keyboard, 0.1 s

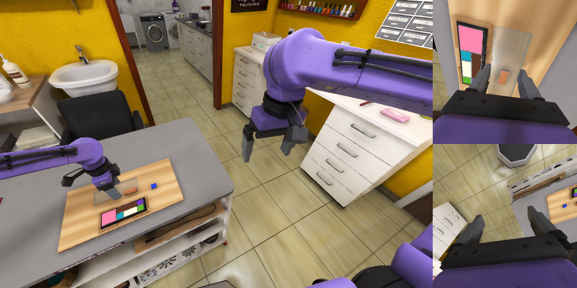R 123 301 278, 0 100 0, -98 0 -20, 94. L -384 567 331, 2 100 -2, -46 2 89, 59. Base. Camera 624, 0 70 71, 100 0 0

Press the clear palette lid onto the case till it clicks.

L> d8 f5 s13 k1 x9
